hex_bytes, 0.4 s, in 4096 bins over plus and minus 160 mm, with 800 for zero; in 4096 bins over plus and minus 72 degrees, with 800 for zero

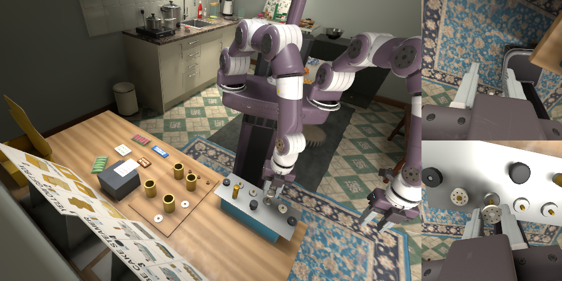R 249 604 463, 0 100 0, -97 0 26, 28. L 523 574 336, 0 100 0, -93 0 37, 38. Base. Camera 746, 4 64 77, 100 -6 0

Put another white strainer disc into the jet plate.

7FB7FF8F1800800800CBF7FE7FC801800800800992800800800
